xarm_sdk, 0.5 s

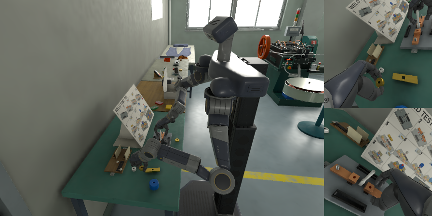R 352 -118 38, 0 3 -100, 99 -11 -1, 34, tips 15 22 125, 24 72 126, 6 70 125, -10 43 59, -22 40 54. L 437 227 77, -1 0 -100, -74 68 0, 20, tips 15 -28 124, 24 -63 125, 6 -63 125, -10 -44 55, -22 -42 51. Base. Camera 279 915 805, 6 -88 -47, -100 -6 -2
right.set_servo_cartesian([352.1, -117.6, 38.1, -179.6, -1.9, 83.8])
right.set_gripper_position(304)
right.move_thumb(15.5, 21.6, 124.7)
right.move_index(24.1, 71.8, 125.5)
right.move_middle(6.3, 70.1, 124.9)
right.move_ring(-9.7, 42.6, 59.1)
right.move_little(-21.7, 40.1, 54.0)
left.set_servo_cartesian([437.4, 227.0, 76.5, 179.8, -0.2, -132.7])
left.set_gripper_position(177)
left.move_thumb(14.8, -28.3, 124.1)
left.move_index(24.2, -63.5, 124.8)
left.move_middle(5.7, -63.1, 124.7)
left.move_ring(-9.7, -43.5, 55.4)
left.move_little(-22.0, -41.9, 50.8)
base.move(0.0, 0.0, 0.0)

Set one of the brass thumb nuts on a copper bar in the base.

right.set_servo_cartesian([352.0, -118.2, 44.6, -179.6, -1.8, 83.8])
right.set_gripper_position(294)
right.move_thumb(15.5, 22.0, 124.7)
right.move_index(24.1, 71.6, 125.6)
right.move_middle(6.3, 70.6, 124.8)
right.move_ring(-9.6, 39.7, 64.0)
right.move_little(-20.7, 39.1, 58.6)
left.set_servo_cartesian([429.8, 206.6, 79.2, 179.7, 0.2, -129.5])
left.set_gripper_position(45)
left.move_thumb(16.7, -48.1, 118.2)
left.move_index(21.6, -53.2, 122.0)
left.move_middle(5.8, -54.6, 121.4)
left.move_ring(-9.8, -43.7, 55.2)
left.move_little(-21.4, -41.1, 51.6)
base.move(-0.1, -0.1, 0.0)
